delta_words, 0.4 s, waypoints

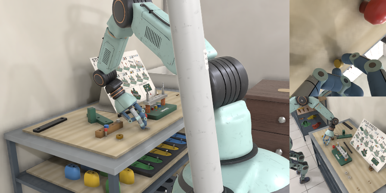R -26 414 1130, 56 82 -11, 81 -57 -16, 27, tips 0 29 102, 16 7 147, -17 7 147. Base. Camera 441, -1 25 97, 100 3 0

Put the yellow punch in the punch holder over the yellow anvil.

R down 2 tipaway 0 close 1t500500500i500500500m500500500 B500500500
